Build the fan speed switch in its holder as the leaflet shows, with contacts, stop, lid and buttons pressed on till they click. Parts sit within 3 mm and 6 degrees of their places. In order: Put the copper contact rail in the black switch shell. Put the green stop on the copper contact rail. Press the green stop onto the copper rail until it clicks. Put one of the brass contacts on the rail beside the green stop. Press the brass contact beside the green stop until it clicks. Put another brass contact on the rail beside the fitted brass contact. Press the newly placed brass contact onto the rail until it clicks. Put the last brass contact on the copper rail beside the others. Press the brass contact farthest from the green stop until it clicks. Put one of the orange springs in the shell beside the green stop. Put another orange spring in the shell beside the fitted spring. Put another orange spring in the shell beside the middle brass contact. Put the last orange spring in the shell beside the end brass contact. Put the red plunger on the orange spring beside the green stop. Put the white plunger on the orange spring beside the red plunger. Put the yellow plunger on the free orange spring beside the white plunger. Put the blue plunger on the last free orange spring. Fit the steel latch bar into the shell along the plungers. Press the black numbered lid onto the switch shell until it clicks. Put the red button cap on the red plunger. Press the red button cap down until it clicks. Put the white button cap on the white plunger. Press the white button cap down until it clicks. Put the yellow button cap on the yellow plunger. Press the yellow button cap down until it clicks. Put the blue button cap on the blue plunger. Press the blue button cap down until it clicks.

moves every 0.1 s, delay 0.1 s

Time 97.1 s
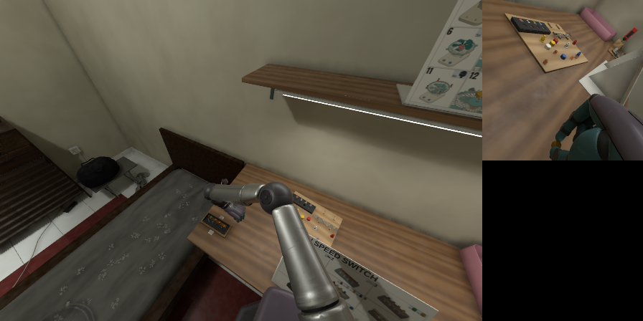C544 R495704356504600499596496472002t515533624i516557626m507544569r490540561l478540556e527604318

R453512487500518500500
R466518490500515500500
R478521493500511500500t499503499m500500499r500501499l501501499
R489520496
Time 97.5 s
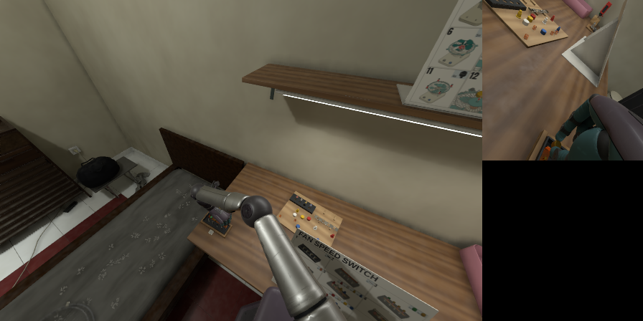C544 R480709352504600498588495453002t515533624i516557626m507544569r490540561l478540556e514617315

R496516498
R499509499
R500504499
hold
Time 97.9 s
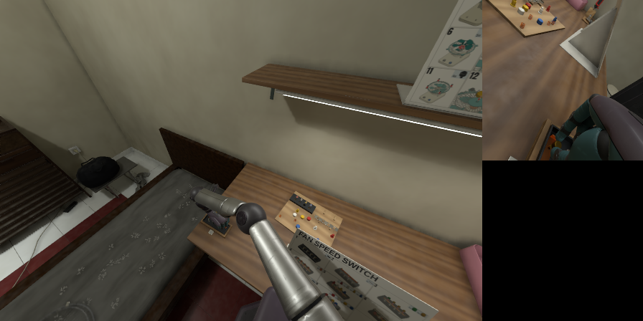C544 R478714351504600498586495450002t514533624i516557626m507544568r490541560l479541555e510624313

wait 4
R501499498
R502499499
R503500499
R503502499
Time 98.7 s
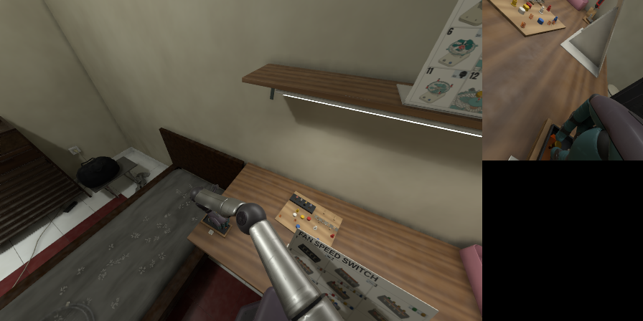C544 R478714351504600498586495450002t514533624i516557626m507544568r490541560l479541555e510625313

R502505498t502504499
R501506498
R500506498
hold
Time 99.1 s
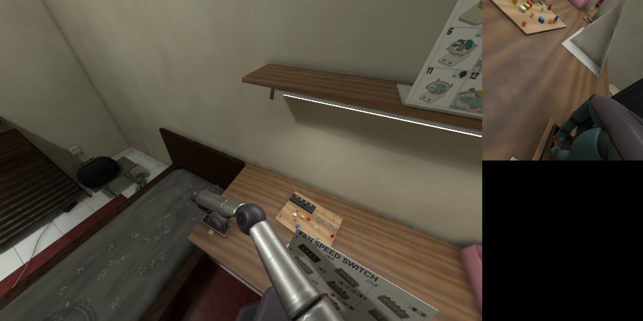C544 R478716351504600498586495450002t515533624i516557626m507544568r490541560l479541555e510626313

hold
R501500498
hold
hold
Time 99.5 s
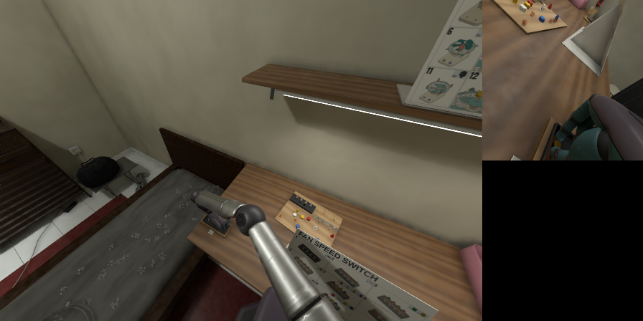C544 R478717351504600498586495450002t516533624i516556626m507544568r490541560l479541555e510626313

Rt500503499
Rt500502500i500498500
Rt500499500i500501500
Rt500498500i500503500
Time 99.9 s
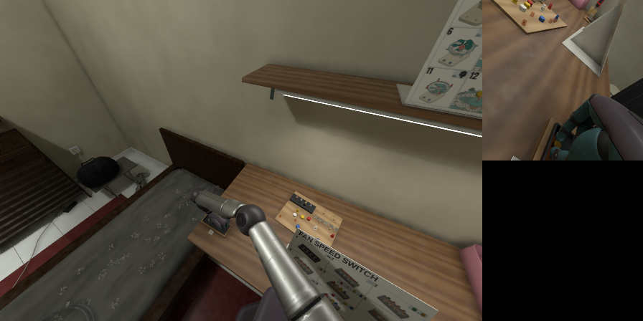C544 R478717351504600498586495450003t515532624i516556626m507544568r490541560l479541555e510626313

Rt500498500
hold
Rt500501500
R501496499501501502500i499503501
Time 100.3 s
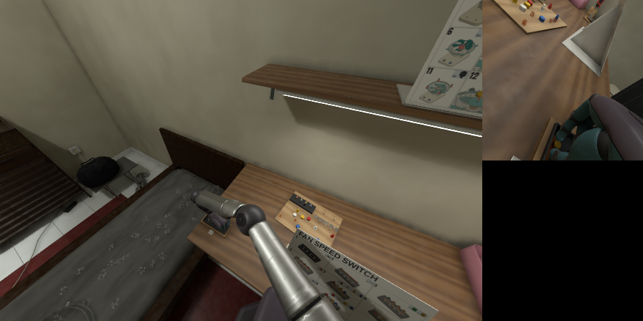C544 R478717351504600498586495450005t515531624i516557625m507544568r490541560l479541555e510626313

R501490499502501504500t500502500i499504501
R497488501502500505500t500494500i498514500m500500502r500500502l500500502
R489490504502500503500i499513499m500499503
R484495505i500507500m500499504r500500502
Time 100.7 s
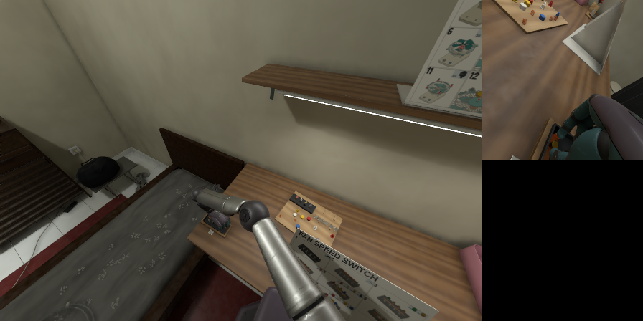C544 R477714352500600500586500449014t515528624i515568625m507544570r490541562l478541556e512623314

R484498505r500500502l500500502
R490500503i500498500m499500502r500500502
R495500501m499501502r500500502
R499501499l500499501
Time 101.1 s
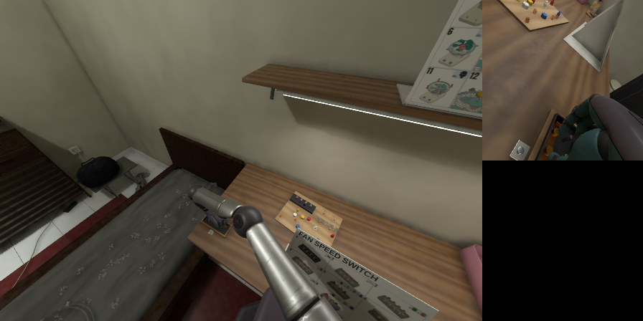C544 R473714354500600500586500449016t515525624i515569625m506543573r490541564l478540558e508627311

R500504498r500499501
R502506498r500499501
R502508498l501499501
R503510498
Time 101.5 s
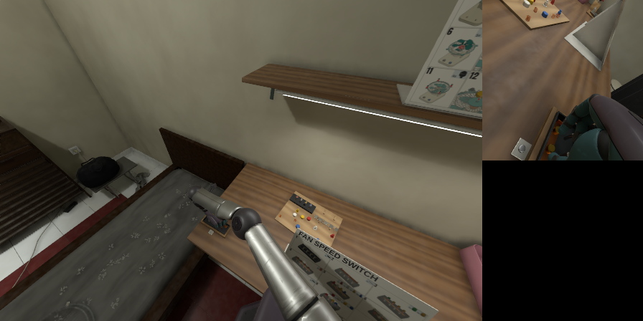C544 R473715354500600500586500449016t515525624i515568625m506544574r490540566l478539559e506629311

R502513498
R502514497
Ri500503502
hold
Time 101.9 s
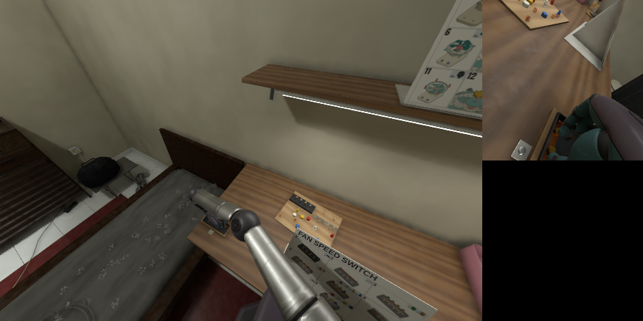C544 R473716354501600500586499449014t515525624i515565624m506544574r490540566l479539560e505630311

Ri500505503
Ri499507503
hold
R500511499i499508502
R500502498i499509502
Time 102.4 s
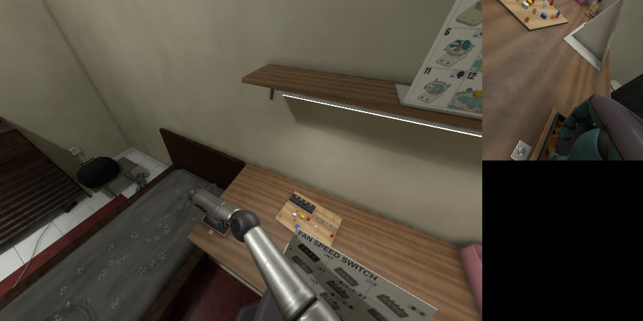C544 R473716354502600500586499449014t515525624i515564625m506544574r490540566l479539560e505631310

R501492498i499510502
R501483498i499510502
R502477498i499508501
R501480499i500498499
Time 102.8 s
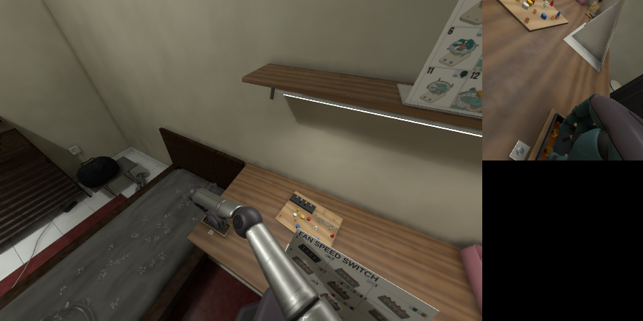C544 R473712353500600500586500449019t515525624i515574627m506544574r490540566l479539560e508625312

R501489498i500495499
Ri500495499
hold
hold
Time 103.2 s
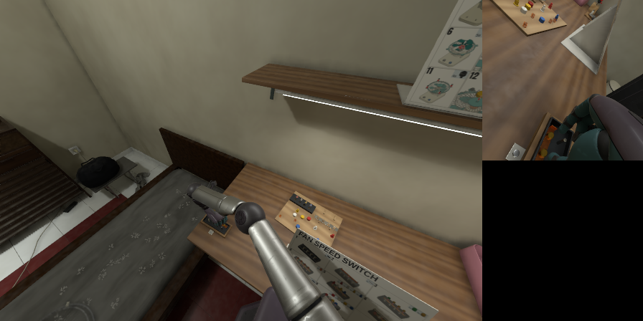C544 R473709353500600500586500449017t515525624i515569626m506544574r490540566l479539560e509623312

hold
Rt500495501i501506501m500500506
Rt500484502i500518501m499503522
Rt500471500i506529500m498525543
Rt500470498i505526498m500551544
Rt500478497i507517497m501557526
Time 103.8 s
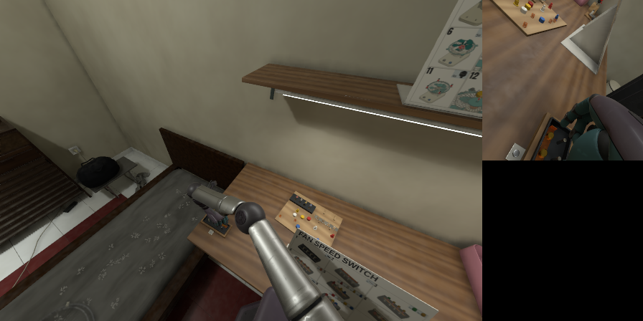C544 R473709353500600500586500449056t515504626i518594627m505556610r490540566l479539560e509623312

Ri504508498m502533507
Rm501517499
hold
R501497499t500506501i500490501m500493499
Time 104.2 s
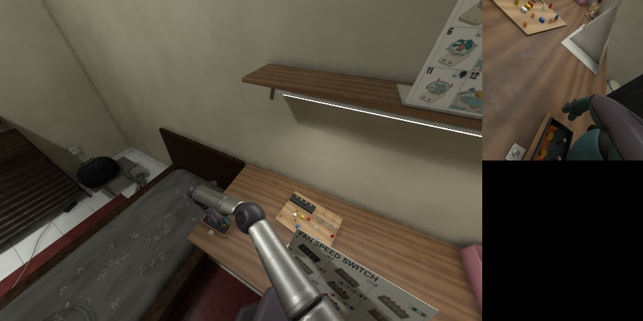C544 R473709353500600500586500449096t515488623i523606624m506602626r490540566l479539560e509623312

R505488499500497500500t500515501i500488501m500489500
R512481501500494500500t500515501i500487500m500488500
R529482505500491500500t500512500i501489500m500488500
R546488511500489500500t500512500i500488500m500488500e535466512
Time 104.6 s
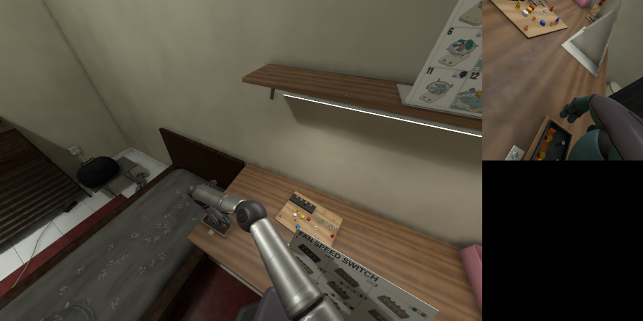C544 R475707354500600500588500452078t515501624i523593625m506594625r490540566l479539560e511619313

R563495517500486500500t500513500i500488500m500488500
R572497521500484500500t500512500i500488500m500488500
R578499523500483500500t500510500i500488500m500488500
R579499525500482500500t500509500i500488500m500488500
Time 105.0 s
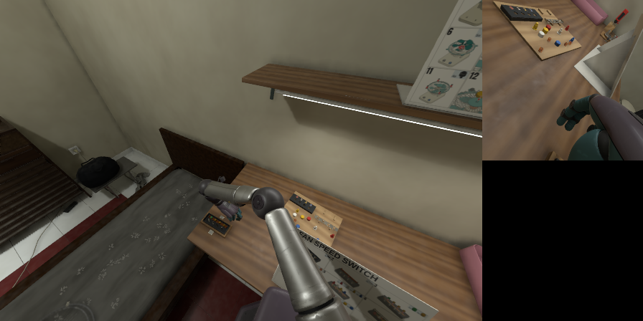C544 R492704359500600500594500465048t515515624i524578625m506579625r490540566l479539560e524608318

R579499525500482500500t500509500i500489500m500488500
R579499524500482500500t500510500i500494500m500495500
R580499522500482500500t500504500i500496500m500496500
R580498519500482499500t500504500
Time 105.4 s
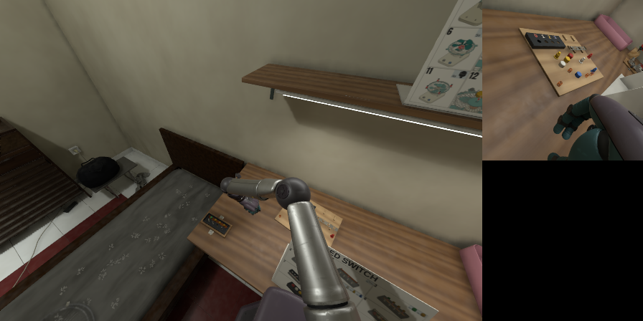C544 R521704369499600500599501488022t515528625i524564626m506565625r490540566l479539560e546598320

R578498513500483499500t500503499i500497499m500497499l500500499
R573499504500484499500t500504499m500497499r500501498l500501498
R560500489501486500500t500501500i500501500m500499500r500500501l500501500
R546504476501488500500m500501501r500500501l500500501e528476487
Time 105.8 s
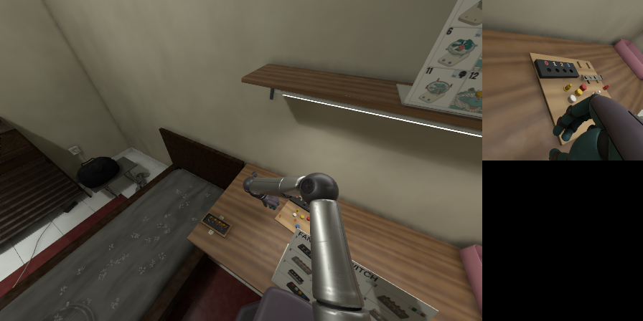C544 R544704374500600500600500505015t515531624i524561625m506562625r490540565l479539559e558593318

R530510472501490500500
R519516476500492500500m500501500
R510517485500494500500
R506515492500496500500
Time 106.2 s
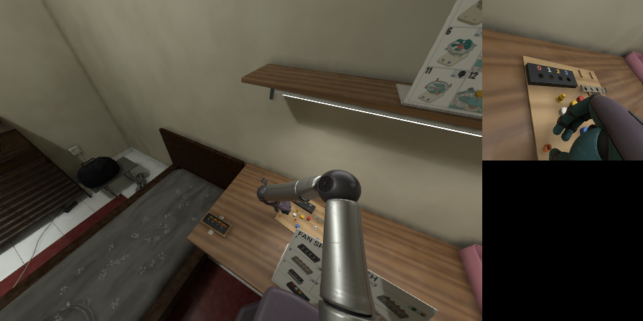C544 R556707367500600500598500518017t515531624i524563625m506563626r490540566l478539560e565587315

R502509496
hold
hold
hold
